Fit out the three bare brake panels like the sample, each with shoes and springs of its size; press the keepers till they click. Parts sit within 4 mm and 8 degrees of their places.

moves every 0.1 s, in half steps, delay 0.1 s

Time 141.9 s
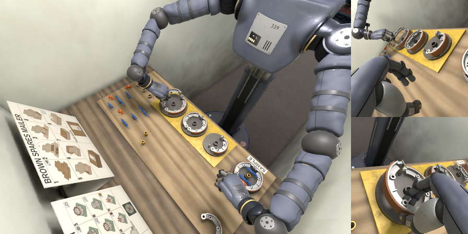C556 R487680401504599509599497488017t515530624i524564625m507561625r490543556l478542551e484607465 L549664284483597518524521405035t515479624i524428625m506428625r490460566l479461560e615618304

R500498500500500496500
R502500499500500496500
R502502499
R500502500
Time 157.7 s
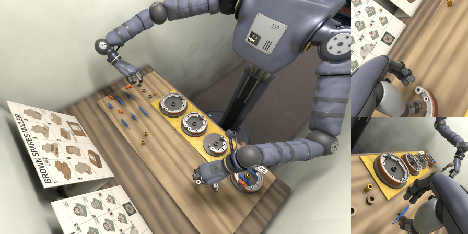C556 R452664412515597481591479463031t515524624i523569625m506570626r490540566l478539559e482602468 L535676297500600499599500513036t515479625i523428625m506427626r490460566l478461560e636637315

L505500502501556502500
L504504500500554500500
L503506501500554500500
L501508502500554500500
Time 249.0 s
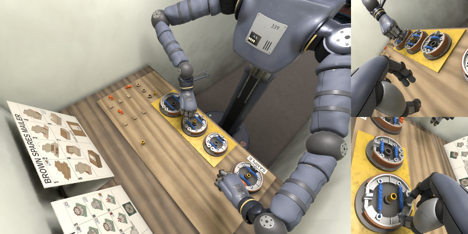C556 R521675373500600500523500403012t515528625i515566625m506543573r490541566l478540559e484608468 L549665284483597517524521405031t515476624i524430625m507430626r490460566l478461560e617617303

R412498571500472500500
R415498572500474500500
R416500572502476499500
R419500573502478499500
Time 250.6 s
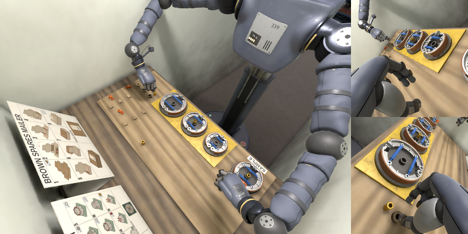C556 R470680418500600500566500425012t515528625i515566625m506543574r490541566l479539560e488596493 L549665284483597517524521405031t515476624i524430625m507430626r490460566l478461560e617616303

R509512505t500498500i500502500
R518522512
R520528513
R514526509500502500500
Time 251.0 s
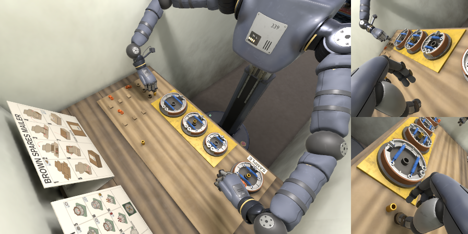C556 R472683419500600500566500425014t515526625i516567625m506543574r490541566l479539560e489597494 L549665284483597517524521405031t515476624i524430625m507430626r490460566l478461560e617616303

R511526506
R506524504
R503520503
R503516501
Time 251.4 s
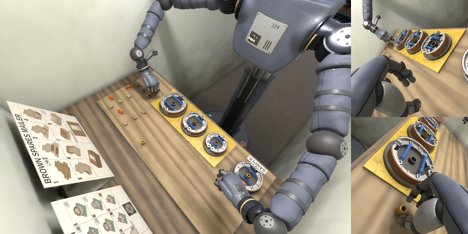C556 R475688421500600500565500424015t515526625i516568625m506543574r490541566l479539560e489599495 L549665284483597517524521405031t515476624i524430625m507430626r490460566l478461560e617616303

hold
R500502500
hold
hold
Rt500506500i500496500
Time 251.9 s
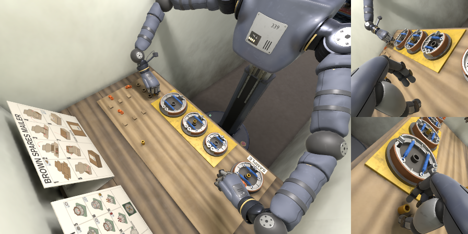C556 R475690421500600500565500424015t515526625i516568625m506543574r490541566l479539560e489600494 L549665284483597517524521405031t515476624i524430625m507430626r490460566l478461560e617616303

Ri500495500
Rt500506500
Rt500505500i500495500
Rt500505500i500495500
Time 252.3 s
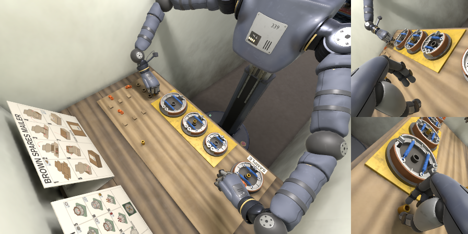C556 R475690421500600500565500424007t515532625i516563625m506543574r490541566l479539560e489600494 L549665284483597517524521405031t515476624i524430625m507430626r490460566l478461560e617616303

Rt500505500i500495500
Rt500504499i500496499
Rt501509497i502491497m500500498r500500498l500500498
Rt501515494i502485494m500500497r500500497
Rt502516494i503485494m500500497l501500497
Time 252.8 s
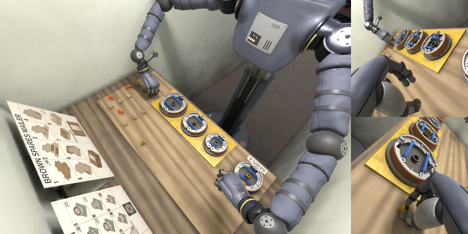C556 R475690421500600500565500424003t515534625i515561626m506543574r490541566l479539559e489600494 L549665284483597517524521405031t515476624i524430625m507430626r490460566l478461560e617616303

R500498500t501517494i502484494m500500497r500500497l501501497
R500482500t501515496i502487496m500500497r500500497
R498462494t500509498i501491498m500500497l500500498
R493446477t501508498i501493498m500500497r500500497l500500498
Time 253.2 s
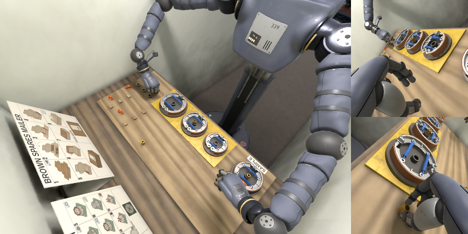C556 R475689421500600500565500424002t515535624i516560625m507544570r490541562l479540556e489599495 L549665284483597517524521405031t515476624i524430625m507430626r490460566l478461560e617616303

R487438456i501492498m500500497l500500498e486482482
R488442436m500500497r500500497l500501498e482490464
R493452423r499501498e478496451
R507468420e481502447
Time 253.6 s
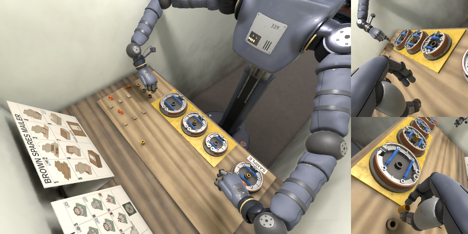C556 R472677412500600500566500424003t515534625i515561626m507544566r491541559l479540553e487596491 L549665284483597517524521405031t515476624i524430625m507430626r490460566l478461560e617616303

R522478425e485504450
R553490445e491500471
R582500468
R594512493
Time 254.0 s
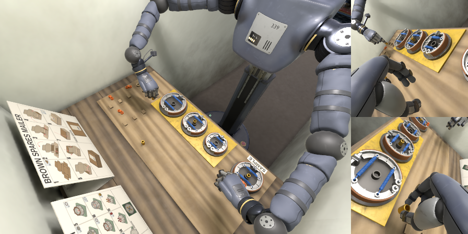C556 R477672397500600500566500424003t515534625i515561626m507544565r490541558l479540553e484596482 L549665284483597517524521405031t515476624i524430625m507430626r490460566l478461560e617616303

R591520513499500498500
R581522520
R567524517
R543528511
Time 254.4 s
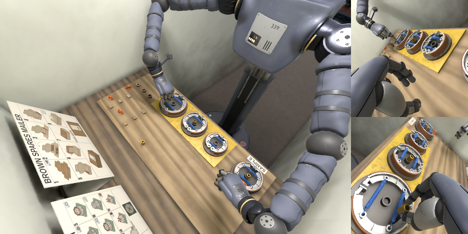C556 R497675397500600500565500424003t515534625i515561626m507544565r490541558l479540553e485597486 L549665284483597517524521405031t515476624i524430625m507430626r490460566l478461560e617617303

R520530507
R508520503
hold
R500500500
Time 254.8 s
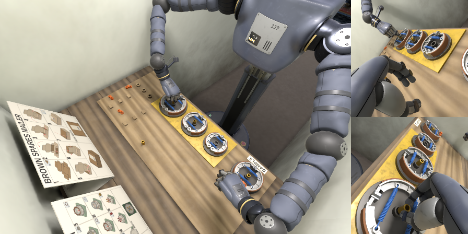C556 R503681399501600500566500424003t515534625i515561626m507544565r490541558l479540553e486599486 L549665284483597517524521405031t515476624i524430625m507430626r490460566l478461560e617617303

hold
hold
R501500502495498498500
R499498503492498497500
R497500503495500498500
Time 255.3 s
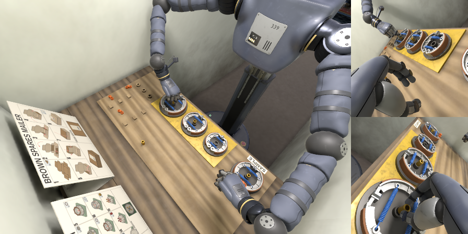C556 R503681399502600498566497425003t515534625i515561626m507544565r490541558l479540553e486599487 L549665284483597517524521405031t515476624i524430625m507430626r490460566l478461560e617617303

R499504503
R500506500e499498496
R500506500e499498496
R498506501e499500498
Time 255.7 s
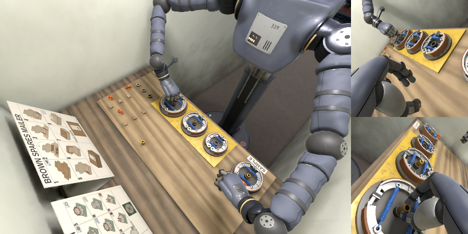C556 R503682399502600496566496425003t515534625i515561626m507544565r490541558l479540553e486600488 L549665284483597517524521405031t515476624i524430625m507430626r490460566l478461560e617616303

R500506500e499502498
R500504500i502490497m500501499r500501499l500501499
Rt501510497i502489496
Rt501511497i502487496m500501498
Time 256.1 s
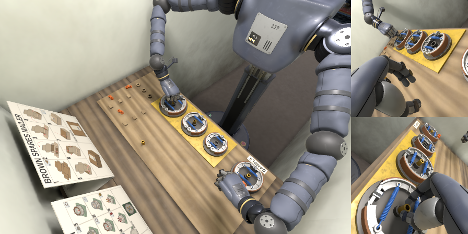C556 R503682399502600496566496425003t515534625i516561626m507544565r490542557l478541552e486600487 L549665284483597517524521405031t515476624i524430625m507430626r490460566l478461560e617617303

Rt501513496i502486495r500501499
R500504500t501518493i503482493
R500506500503500501500t503528488i505473487
R499510498505500502500t503532485i506469484
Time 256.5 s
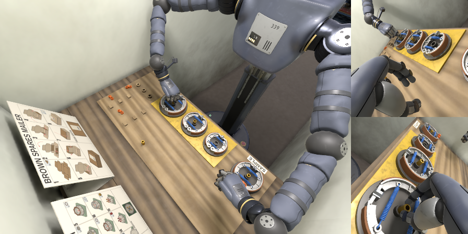C556 R502683399502600496566496425003t515535624i516560625m507545563r490543557l478541552e486600487 L549665284483597517524521405031t515476624i524430625m507430626r490460566l478461560e617617303

R497516499
R496520500l500500499
R496522501t504531486
R496524501
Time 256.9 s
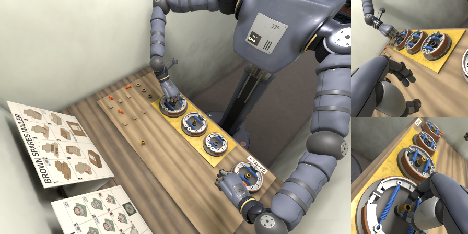C556 R502684399501600498566498425002t515536624i516560625m507545563r490543556l478542551e486600486 L550664284483597517524521405031t515476624i524430625m507430626r490460566l478461560e617617303

R494526502
R494528502
hold
R496520501
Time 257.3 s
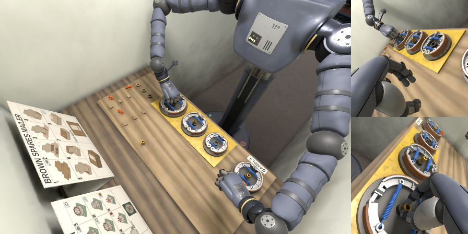C556 R502686399501600498566498425002t516535624i516559625m507545563r490543556l478541551e486601485 L550664284483597517524521405031t515476624i524430625m507430626r490460566l478461560e617617303

R496514501
R498508501
R500502500
R502498499
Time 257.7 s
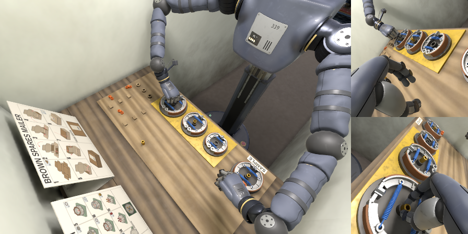C556 R503686399501600498566498425002t516535624i516559625m507545563r490543556l478541551e486601485 L549665284483597517524521405031t515476624i524430625m507430626r490460566l478461560e617617303

R502496499
hold
Rt502525490i504476490m500500499r500501499
Rt502526489i504475489
R500498500t502522492i503480492
Rt501508498i501493498m500500501r500499500
Rt500499500i500501500m500500501
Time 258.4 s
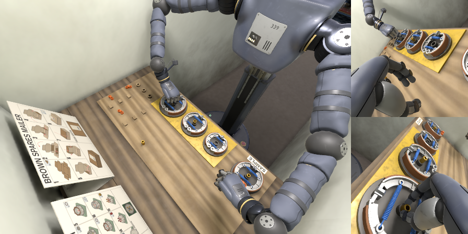C556 R503685399501600499566498425003t515535625i516559625m507545562r490544556l478541551e486601485 L549665284483597517524521405031t515476624i524430625m507430626r490460566l478461560e617617303

Rt500498500i500502500
Rt500497500i500503500
Rt500497499i500504499
Rt500495500i500505500m500498503r500499502l501498502
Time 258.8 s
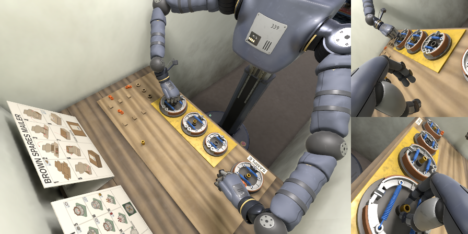C556 R503685399501600499566498425007t515531625i516562625m507545563r490542556l478541551e486601485 L549665284483597517524521405031t515476624i524430625m507430626r490460566l478461560e617617303

Rt500496500i500503500m500499503r500498506l501498505
Rt500498500m500498508r500499505
Ri499500500m499499507r500499503
R500498500m500498504r500500502l500500504
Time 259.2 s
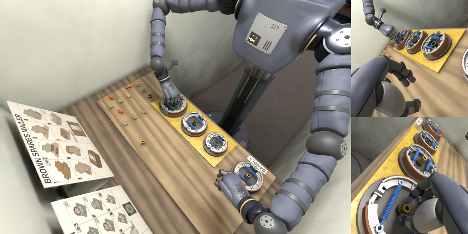C556 R503685399501600499566498425012t515528625i516566625m507543569r490541561l478539555e486601486 L549665284483597517524521405031t515476624i524430625m507430626r490460566l478461560e617617303

R500480500m500500502r500500502
R499462496m500501502r500500502l500500503
R484454476500506500500m500502503r500500502
R468456450500512500500m500501502r500500502l501500501e486482471
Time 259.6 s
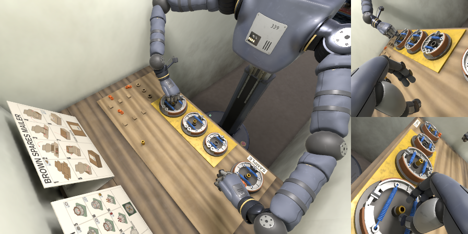C556 R502680398501600499566498425011t515528624i515566625m507543572r490541563l478539559e486599487 L549665284483597517524521405031t515476624i524430625m507430626r490460566l478461560e617617303

R452472428500516500500r500500502
R444488419502516499500
R443498415502516499500
R442500413501518502500
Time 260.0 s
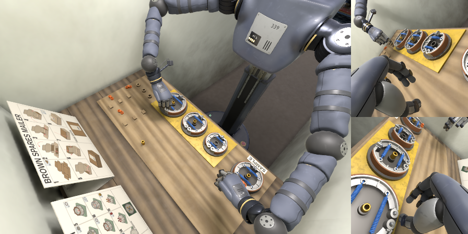C556 R491675383501600499557499418012t515528624i515566625m507543574r490541565l479539559e483598477 L549665284483597517524521405031t515476624i524430625m507430626r490460566l478461560e617617303

R443500415501518502500e495508422
R443498415499518503500e498506419
R440500414499518503500e504508417
R442500413501518502500e510512410
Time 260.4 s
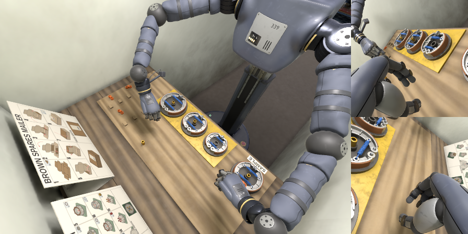C556 R478675365501600500545499411012t515528624i515566625m507543574r490541565l479539559e482601460 L549665284483597517524521405031t515476624i524430625m507430626r490460566l478461560e617616303

R442500413501516502500e517510407
R443500415499516503500e524510402
R446504424499516503500e531510404
R455512436501514502500e541514407
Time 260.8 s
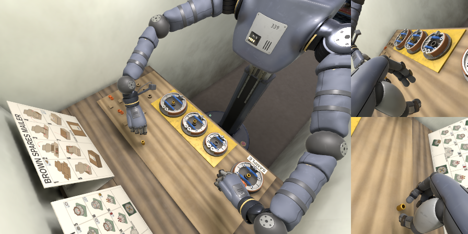C556 R466675346501600500534500406012t515528624i515566625m507543574r490541565l479539559e485603439 L549665284483597517524521405031t515476624i524430625m507430626r490460566l478461560e617616303

R471524460501510502500e537518430
R489530483e525516460
R497522497e513510484
R498508501e505504496
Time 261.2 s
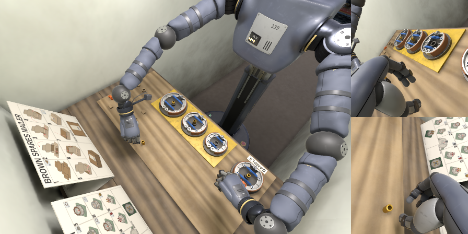C556 R461680339501600501528500404012t515528624i515566625m507543574r490541565l479539559e492606424 L549665284483597517524521405031t515476624i524430625m507430626r490460566l478461560e617617303

R498500501498500501500e499500503
hold
R500500500
R503502501t500497500i500502500
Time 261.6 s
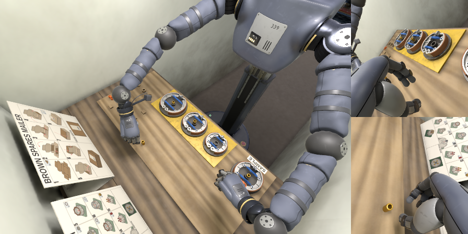C556 R460680339500600500528500404012t515528624i515566625m507543574r490541565l479539559e492607423 L549665284483597517524521405031t515476624i524430625m507430626r490460566l478461560e617617303

R512512504
R519522505500502500500
R519528505
R515528505
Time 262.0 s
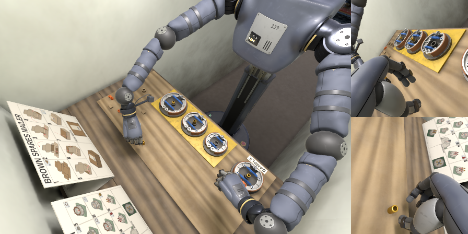C556 R463683340500600500527500404015t515525624i515568625m507543574r490541565l479539559e492608425 L549665284483597517524521405031t515476624i524430625m507430626r490460566l478461560e617617303

R512526504
R507524502
R504522500
R503516501
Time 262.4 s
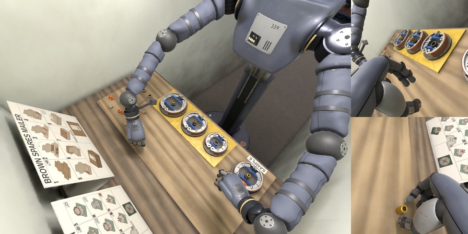C556 R465689340500600500527500404016t515525624i515568625m507543574r490541565l479539559e493611426 L549665284483597517524521405031t515476624i524430625m507430626r490460566l478461560e617617303

R500508500
hold
hold
hold
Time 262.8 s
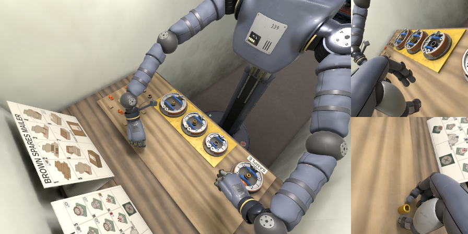C556 R465691340500600500527500404016t515525624i515568625m507543574r490541565l479539559e494613424 L549665284483597517524521405031t515476624i524430625m507430626r490460566l478461560e617617303

Rt500505500i500495500
hold
Rt500505500i500495500
Rt500504500i501495500
Rt500504500i501495500
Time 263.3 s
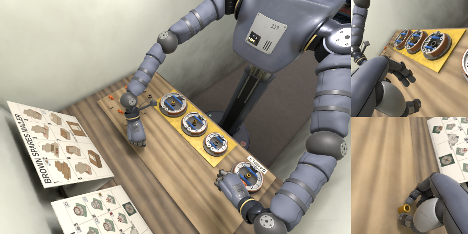C556 R465691340500600500527500404008t515530624i515563625m507543574r490541565l479539559e494613424 L549665284483597517524521405031t515476624i524430625m507430626r490460566l478461560e617617303

Rt500504500i501495500
Rt499500500i500498500
Rt500506498i500494498
Rt501512496i502488496m500500497r500500497l500500497
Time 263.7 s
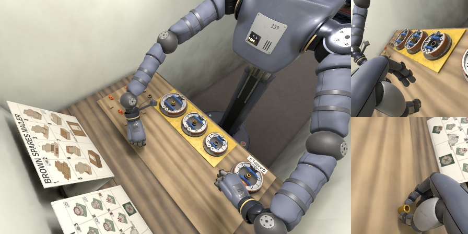C556 R465690340500600500527500404005t515531625i516560626m507543574r490541565l479539559e494613424 L549665284483597517524521405031t515476624i524430625m507430626r490460566l478461560e617617303

Rt502516494i503485494
R500490500t502515495m500500497r500500497
R503470501t502515495i502484494m500500497r500500497l501501498
R509446501m500500497l501501498
